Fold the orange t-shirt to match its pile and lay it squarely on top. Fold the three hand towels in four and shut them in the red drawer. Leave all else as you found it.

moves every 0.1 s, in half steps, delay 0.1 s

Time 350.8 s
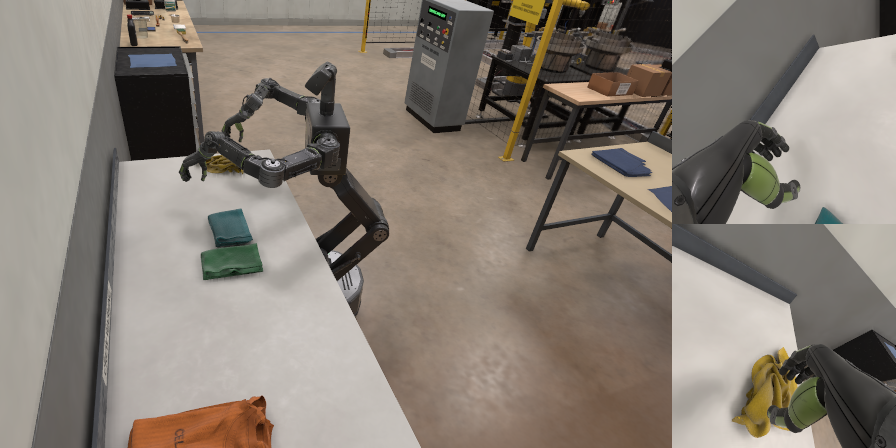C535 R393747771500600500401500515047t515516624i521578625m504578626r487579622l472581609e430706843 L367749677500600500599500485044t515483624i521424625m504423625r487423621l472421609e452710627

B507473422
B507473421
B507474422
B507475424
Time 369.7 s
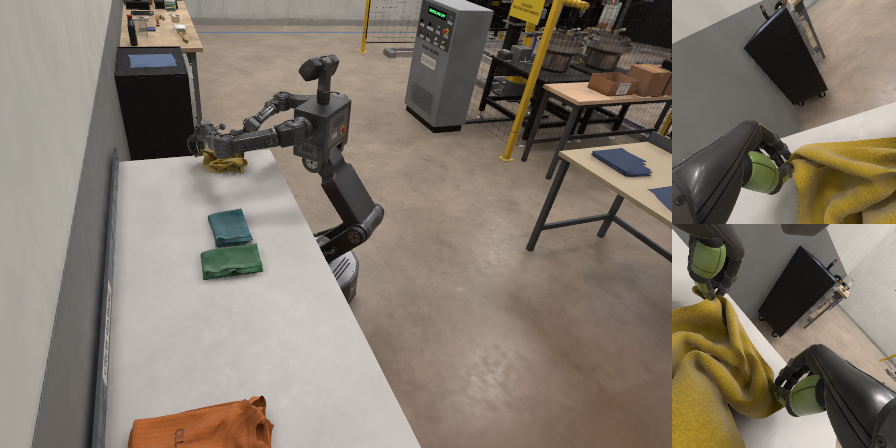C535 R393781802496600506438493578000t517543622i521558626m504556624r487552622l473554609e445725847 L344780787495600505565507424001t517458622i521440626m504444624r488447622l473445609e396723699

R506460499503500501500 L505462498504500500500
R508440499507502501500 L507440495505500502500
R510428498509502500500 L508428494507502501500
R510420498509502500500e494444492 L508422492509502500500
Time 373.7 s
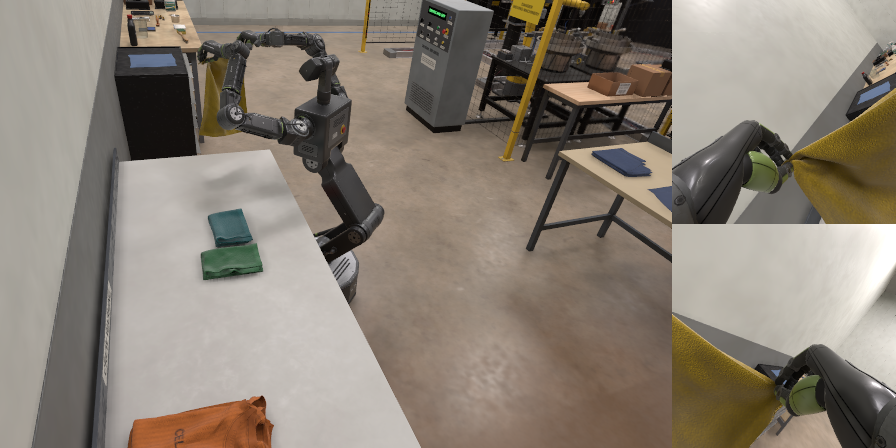C535 R395655820444577532433436538000t517544622i522557626m504556624r487552622l473554609e484651856 L366655769444577531567564462000t517457622i522440626m504444624r488449622l472446609e407684688

R505498502
L503496501
hold
hold
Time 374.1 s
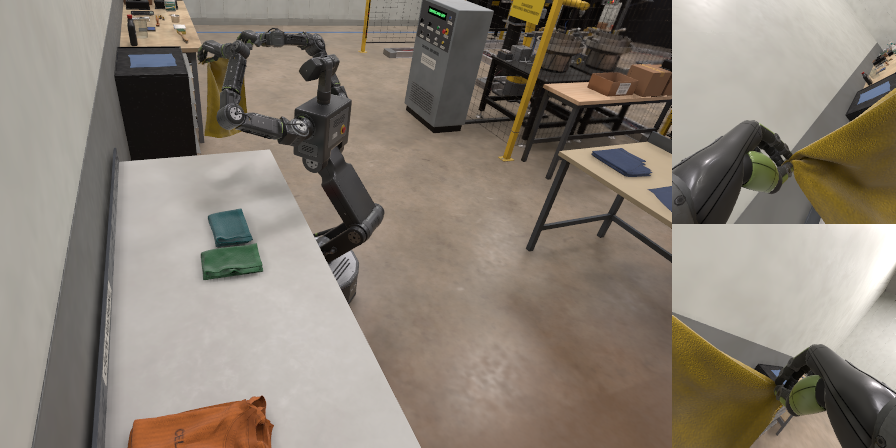C535 R395654820444577532433436538000t517544622i522557626m504556624r487552622l473554609e484651856 L366655769444577531567564462000t517457622i522440626m504444624r488449622l472446609e407684688

B499500502
B497498508
B493494518
B489490530
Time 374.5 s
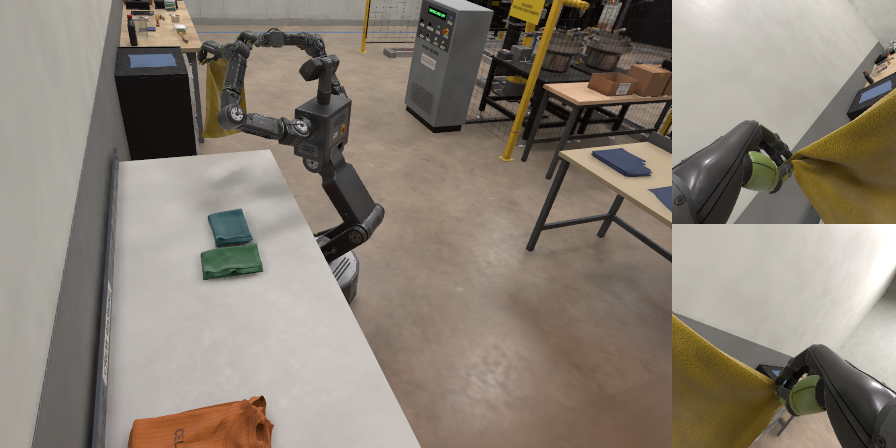C535 R395655818444577531433436537000t517544622i522557626m504556624r487552622l473554609e484651856 L367655767444577531568564463000t516457622i522440626m504444624r488449622l472446609e409684687

B485487541
B482483551
B479480559
B476478566
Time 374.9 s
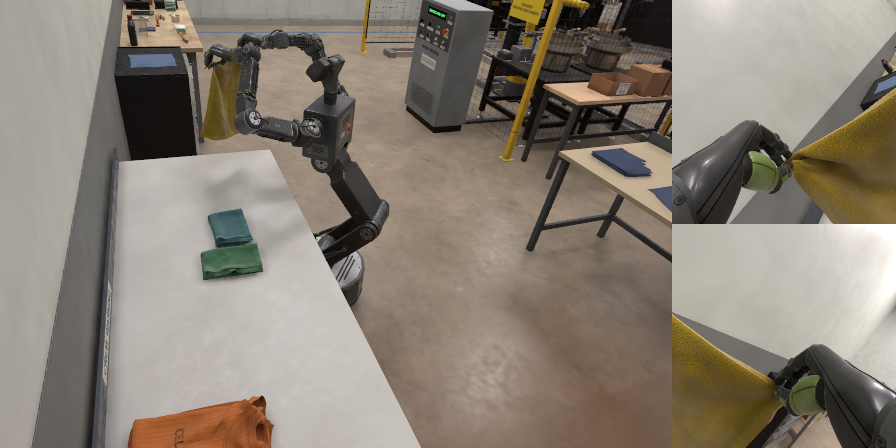C535 R399654806440577523429436527000t517544622i522557626m504556624r487552622l473554609e482651855 L378654751440577523572564473000t516457622i522440626m504444624r488449622l472446609e427684679

B474477572
B473475576
B473474578
B472473580
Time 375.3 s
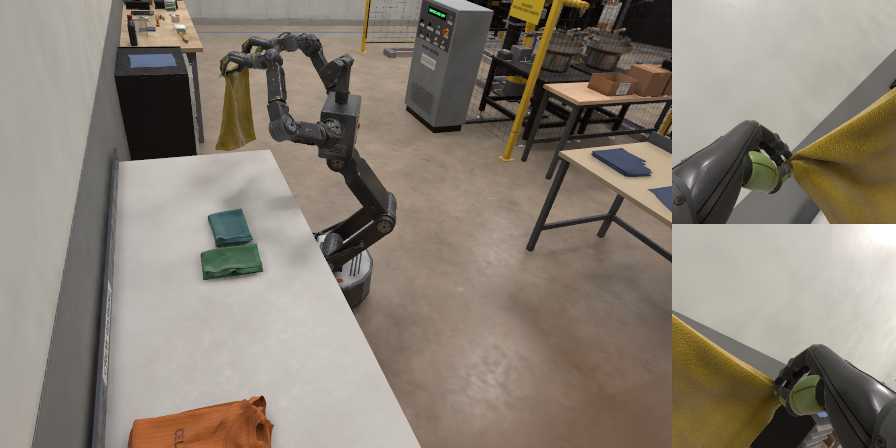C535 R408654787436577510424436511000t518545622i521556625m504555624r487552622l473554609e479651853 L399655729437577510576564489000t516457622i522440626m504444624r488449622l472446609e462684669

Ll500501500 B472473580
Rm500496499r500499500l500499500 B473474576
B474476573
Rt502511495 B476478568
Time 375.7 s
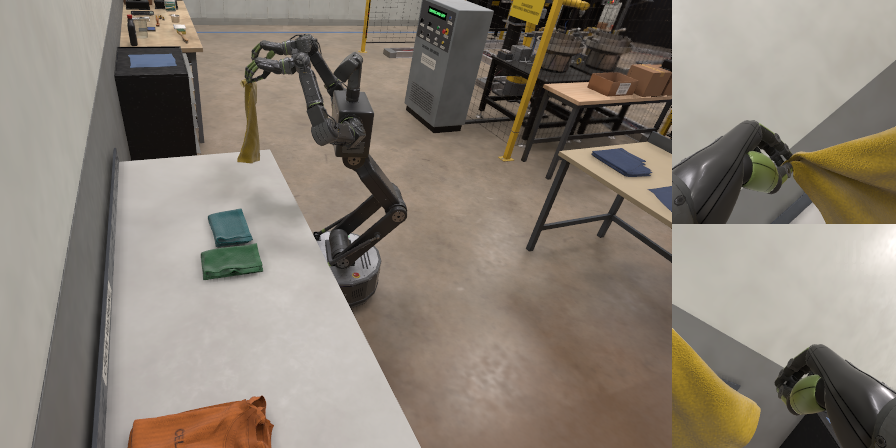C535 R423654770436577495424436493000t516548620i521555625m504552623r487551622l473553609e475651850 L427654711436577494576564507000t515457622i522440626m504444624r488449622l472447609e502684668

Rt499492504i500499501m500501502r500497500l500498500 B479480560
Rt499494504i500496501m500498502r500498500l500497500 B482483551
Rt499496503i500495500r500500499l500500499 B484486543
Rt501504499i499494498m500498499r500502500l500501500 B488490533
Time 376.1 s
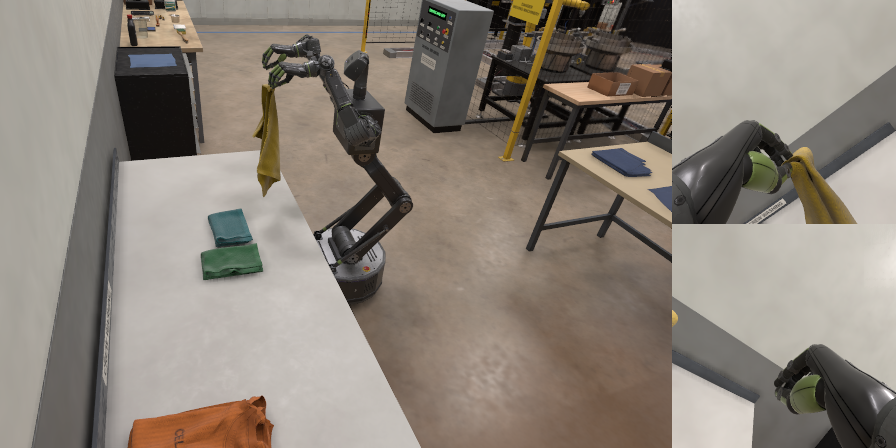C535 R435654760437577485426436481000t515543623i522555626m504553625r487549622l472551610e473651847 L448654703438577484574564519000t514457622i522441626m504444624r488449622l472447609e534684673

Rt502515495i499490496m500496498l500502500 B501501498
Rt503523490i498487494m501494497
hold
hold
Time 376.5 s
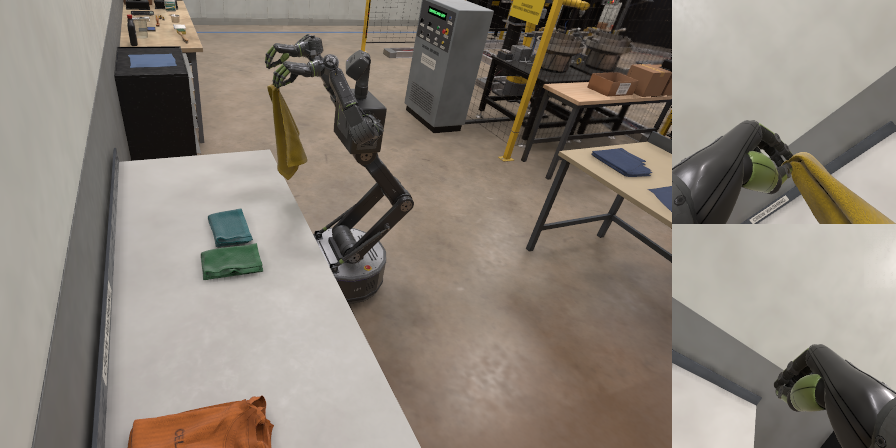C535 R436654759438577483426436480000t514546623i520553626m504550625r487551622l473553609e473651847 L452655702438577483574564521000t514457622i522441626m504444624r488449622l472447609e538684674

Rt503518491i500487495m500494497
hold
Rt503517491m500495497
Rt503516491i500488495
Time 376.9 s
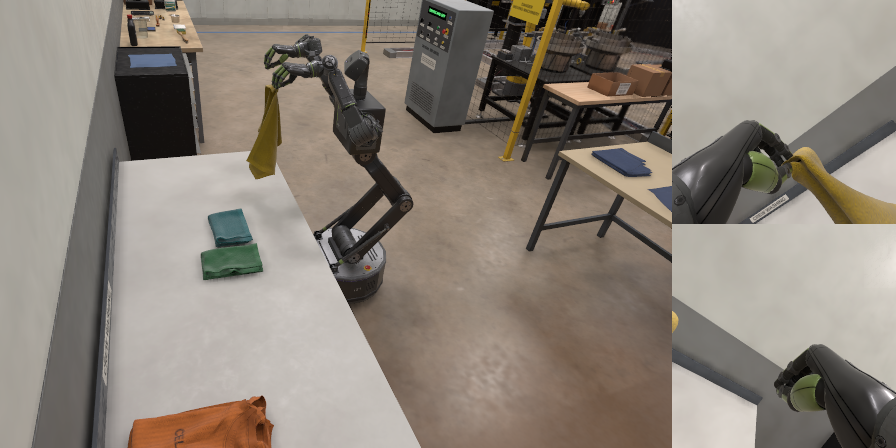C535 R437654759438576483426436480000t514547623i521553626m504550625r487551622l473553609e473651847 L452654702438577483574564521000t514457622i522441626m504444624r488449622l472447609e538684674

Rt502515491
hold
Ri498490496m500496498
Rt502514492i498491496
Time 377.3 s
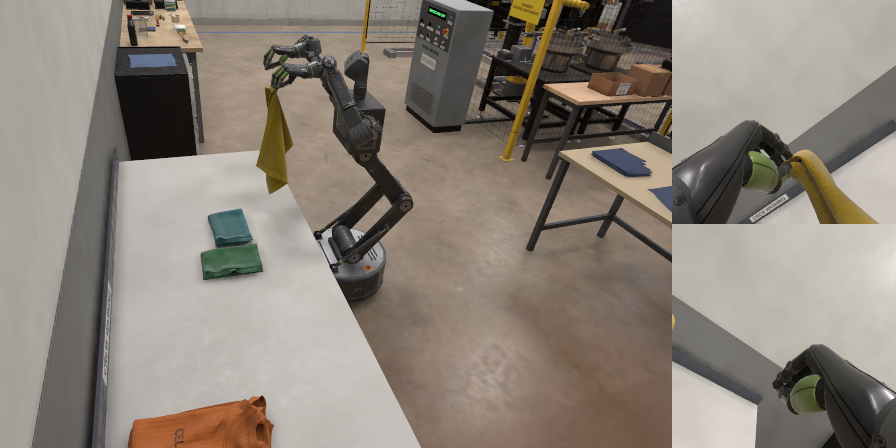C535 R436655758438577483426436479000t514547621i524551625m504550625r487551622l473553609e473651847 L451655701438577483574564521000t514457622i522441626m504444624r488449622l472447609e538684674

hold
Rt501512493i498492496
Ri498493497
hold
